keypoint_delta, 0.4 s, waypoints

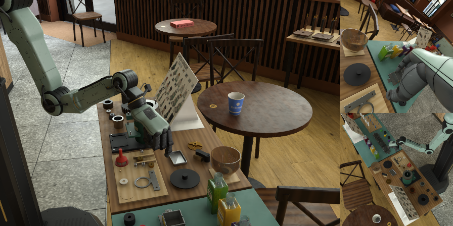R -49 672 955, 0 100 0, 76 0 -65, 44, tips 19 12 149, 19 99 150, 8 52 89, -13 48 79. Base. Camera 1680, 0 49 87, 100 1 0

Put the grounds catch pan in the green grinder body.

R534564598504501524498501476t500488500i500513500m500500501r500500500 B500500500
